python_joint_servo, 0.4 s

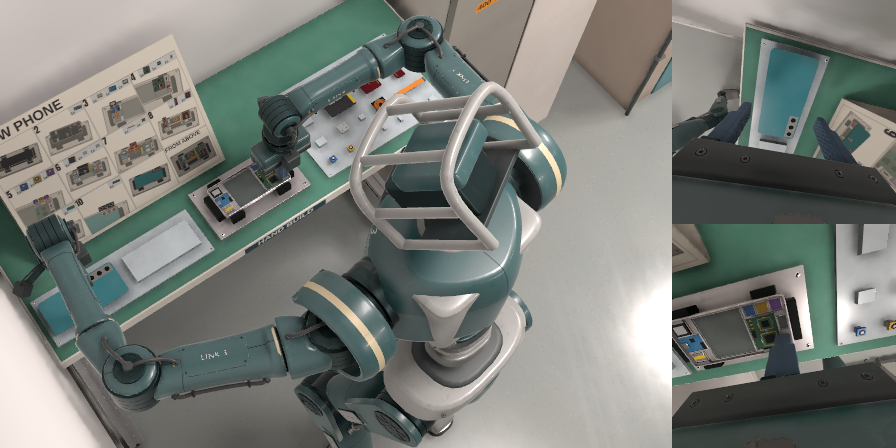R joints 82 18 -93 95 -98 86 -93, 430 -21 41, 0 -1 -100, -16 -99 1, 0. L joints 86 61 -91 77 -91 85 -84, 509 432 76, 0 0 -100, 99 -16 0, 88. Torso joints 413. Base. Camera -268 618 1725, 29 -34 -90, -71 -70 4
right.servo_j([1.429, 0.317, -1.628, 1.663, -1.715, 1.493, -1.628])
right.gripper.move(0.000)
left.servo_j([1.502, 1.071, -1.590, 1.337, -1.584, 1.486, -1.461])
left.gripper.move(0.088)
torso.move(0.413)
base.move(0.000, 0.000, 0.000)

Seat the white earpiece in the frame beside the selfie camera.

right.servo_j([1.445, 0.318, -1.615, 1.668, -1.699, 1.509, -1.627])
right.gripper.move(0.026)
